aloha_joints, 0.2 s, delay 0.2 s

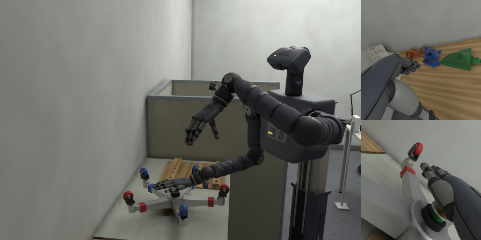R joints -18 14 0 106 -28 -30 47, 473 -333 825, 45 -15 -88, 84 -27 48, 30, tips 56 104 74, 27 144 97, 4 154 102, -18 145 97, -40 122 85. L joints 103 32 -73 103 71 -98 66, 541 98 1281, 0 0 -100, -100 0 0, 96, tips 15 12 123, 21 -106 124, 4 -106 125, -13 -107 122, -28 -104 102. Torso joints 791. Base. Camera 1133 1150 1672, -42 -87 -26, -90 43 0
[1.795, 0.564, -1.272, 1.799, 1.238, -1.708, 1.159, 1.00, 0.015, 0.012, 0.123, 0.021, -0.106, 0.124, 0.004, -0.106, 0.125, -0.013, -0.107, 0.122, -0.028, -0.104, 0.102, -0.323, 0.251, 0.003, 1.846, -0.497, -0.523, 0.826, 0.31, 0.056, 0.104, 0.074, 0.027, 0.144, 0.097, 0.004, 0.154, 0.102, -0.018, 0.145, 0.097, -0.040, 0.122, 0.085, 0.791, 0.000, 0.000, 0.000]

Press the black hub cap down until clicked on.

[1.797, 0.557, -1.273, 1.786, 1.239, -1.707, 1.153, 1.00, 0.015, 0.012, 0.123, 0.021, -0.106, 0.124, 0.004, -0.106, 0.125, -0.013, -0.107, 0.122, -0.028, -0.104, 0.102, -0.325, 0.236, 0.010, 1.837, -0.507, -0.515, 0.831, 0.31, 0.056, 0.104, 0.075, 0.027, 0.144, 0.096, 0.005, 0.154, 0.101, -0.018, 0.144, 0.098, -0.040, 0.122, 0.085, 0.789, 0.000, 0.000, 0.001]
